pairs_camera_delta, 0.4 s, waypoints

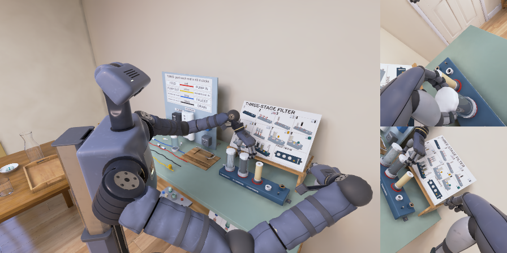R 441 212 662, 28 68 68, 10 -72 68, 96, tips 15 -12 123, 21 106 124, 4 106 125, -13 107 122, -28 104 102. L 296 157 1020, 3 91 42, -66 -30 69, 46, tips 17 -15 125, 24 -76 125, 6 -77 126, -9 -40 59, -21 -40 53. Base. Camera 742, -3 -91 -41

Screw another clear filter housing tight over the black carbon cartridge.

R: position x=+1 y=+1 z=+0 rotation rx=+0.0 ry=+0.0 rz=+0.1 | L: position x=+2 y=+0 z=+1 rotation rx=+1.5 ry=+40.9 rz=+18.8 grip=-14 thumb thumb_x=-4 thumb_y=-12 thumb_z=-2 index index_x=-1 index_y=+6 index_z=-1 middle middle_x=+0 middle_y=+8 middle_z=-2 ring ring_x=-1 ring_y=-3 ring_z=-3 little little_x=+0 little_y=-1 little_z=-2 | base forward=+0 left=+0 turn_left=+0.0
